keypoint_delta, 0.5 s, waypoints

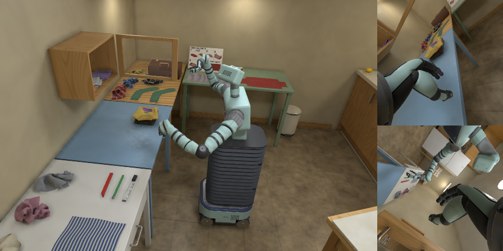R 50 766 2034, -91 17 -37, 38 -1 -93, 34, tips 12 16 104, 17 62 105, 4 63 105. L -134 1085 1550, -5 99 13, 36 13 -92, 42, tips 12 -12 104, 18 -67 105, 4 -67 105. Base. Camera 1227, 3 54 84, 100 -5 0

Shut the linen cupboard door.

R499499497503501497499501505t500500500i499500500m500499500 L500501497501500498498498506t500500500i500499500m500500500 B495431476
